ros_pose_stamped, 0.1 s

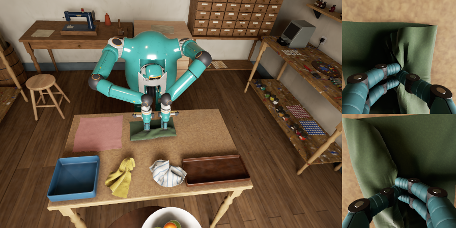R 449 -55 38, 0 0 -100, -100 1 0, 0, tips 0 -2 142, 12 2 144, -12 4 145. L 445 55 38, 0 -2 -100, 100 1 0, 0, tips 0 5 143, 12 -6 145, -12 -7 145. Base. Camera 1316 -81 1000, -71 14 -69, 13 99 7
right_pose: {position: {x: 0.4491, y: -0.0552, z: 0.0384}, orientation: {x: -0.705, y: 0.709, z: 0.001, w: 0.002}}
right_gripper: {position: 0.0000}
right_thumb: {thumb_x: 0.0000, thumb_y: -0.0019, thumb_z: 0.1421}
right_index: {index_x: 0.0115, index_y: 0.0023, index_z: 0.1442}
right_middle: {middle_x: -0.0115, middle_y: 0.0044, middle_z: 0.1450}
left_pose: {position: {x: 0.4448, y: 0.0551, z: 0.0383}, orientation: {x: 0.704, y: 0.711, z: -0.006, w: 0.005}}
left_gripper: {position: 0.0000}
left_thumb: {thumb_x: 0.0000, thumb_y: 0.0046, thumb_z: 0.1425}
left_index: {index_x: 0.0115, index_y: -0.0065, index_z: 0.1447}
left_middle: {middle_x: -0.0115, middle_y: -0.0067, middle_z: 0.1449}
base: {forward: 0.0000, left: 0.0000, turn_left: 0.000}

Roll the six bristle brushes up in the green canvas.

right_pose: {position: {x: 0.4470, y: -0.0545, z: 0.0394}, orientation: {x: -0.705, y: 0.709, z: 0.001, w: 0.002}}
right_gripper: {position: 0.0003}
right_thumb: {thumb_x: 0.0000, thumb_y: -0.0080, thumb_z: 0.1441}
right_index: {index_x: 0.0115, index_y: 0.0078, index_z: 0.1457}
right_middle: {middle_x: -0.0115, middle_y: 0.0079, middle_z: 0.1450}
left_pose: {position: {x: 0.4421, y: 0.0552, z: 0.0388}, orientation: {x: 0.704, y: 0.711, z: -0.006, w: 0.005}}
left_gripper: {position: 0.0006}
left_thumb: {thumb_x: 0.0000, thumb_y: 0.0086, thumb_z: 0.1435}
left_index: {index_x: 0.0115, index_y: -0.0085, index_z: 0.1452}
left_middle: {middle_x: -0.0115, middle_y: -0.0087, middle_z: 0.1454}
base: {forward: -0.0002, left: -0.0002, turn_left: 0.000}
